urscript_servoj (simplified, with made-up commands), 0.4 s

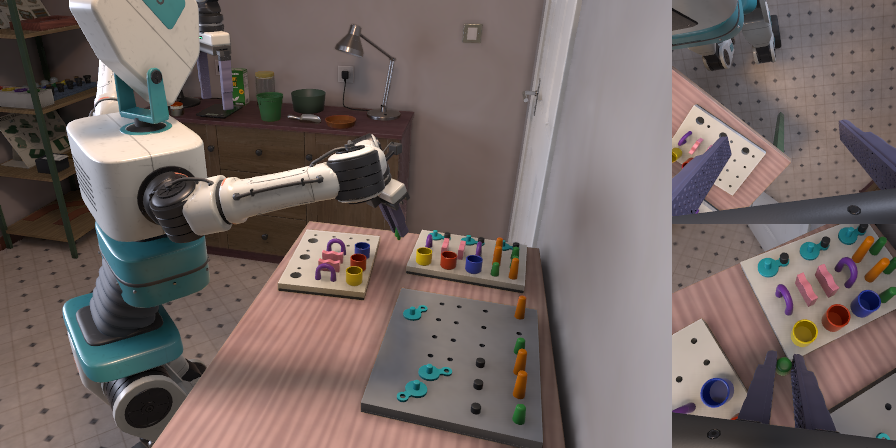R joints 109 40 -113 98 -100 62 59, 595 -192 930, 46 3 -89, 6 -100 0, 18. L joints 159 42 -114 101 143 -107 56, 309 209 1213, 0 0 -100, 0 100 0, 128. Torso joints 320. Camera -212 -1112 1555, 50 74 -45, 83 -56 0
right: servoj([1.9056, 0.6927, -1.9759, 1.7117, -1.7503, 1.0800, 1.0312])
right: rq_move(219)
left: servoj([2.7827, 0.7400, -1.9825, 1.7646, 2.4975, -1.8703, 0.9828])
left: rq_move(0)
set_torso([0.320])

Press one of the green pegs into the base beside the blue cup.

right: servoj([1.8569, 0.4813, -1.9276, 1.6716, -1.7664, 1.0765, 1.1061])
right: rq_move(254)
left: servoj([2.7822, 0.7416, -1.9829, 1.7684, 2.4970, -1.8674, 0.9838])
set_torso([0.322])
